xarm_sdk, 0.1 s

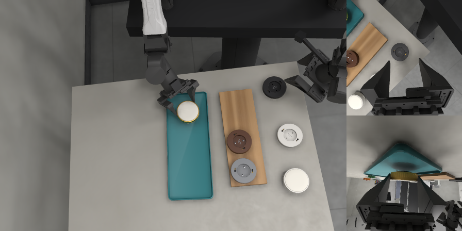R 455 -207 37, 57 52 -63, -68 74 0, 71. L 359 133 121, -19 -37 -91, -84 54 -4, 75. Camera 879 -98 1129, -33 -12 -93, -8 99 -10
right.set_servo_cartesian([454.8, -206.6, 36.7, -179.8, 51.0, -137.2])
right.set_gripper_position(806)
left.set_servo_cartesian([359.3, 132.6, 121.2, -177.3, -24.5, -123.7])
left.set_gripper_position(850)

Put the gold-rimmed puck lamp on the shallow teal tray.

right.set_servo_cartesian([451.8, -206.1, 25.3, -182.1, 52.0, -139.0])
right.set_gripper_position(754)
left.set_servo_cartesian([359.4, 132.7, 121.2, -177.3, -24.5, -123.7])
